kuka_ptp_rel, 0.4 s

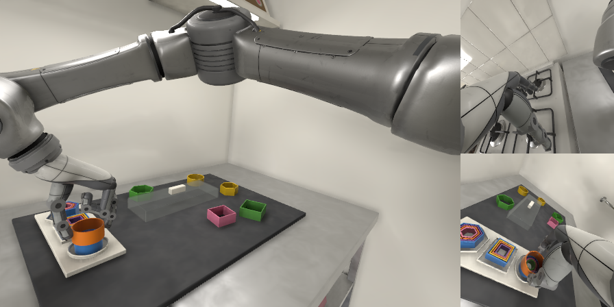R joints 97 49 -107 71 -82 102 -24, 635 -297 71, 1 -1 -100, -50 -86 0, 30, tips 13 19 134, 17 81 135, 7 48 68, -11 46 60. L joints 86 35 -57 105 58 -100 79, 674 0 255, 0 0 -100, -100 0 0, 104, tips 9 10 133, 25 -112 135, 7 -113 135, -11 -113 131. Torso joints 670. Base. Camera 291 8 320, 27 -93 -23, -95 -30 9

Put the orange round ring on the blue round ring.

R: PTP_REL {A1 -1.60, A2 -0.72, A3 -0.17, A4 -0.49, A5 -0.63, A6 -1.38, A7 0.43}
R: GRIP(14.5)
L: PTP_REL {A1 0.01, A2 0.01, A3 0.01, A4 0.05, A5 0.00, A6 -0.03, A7 0.03}
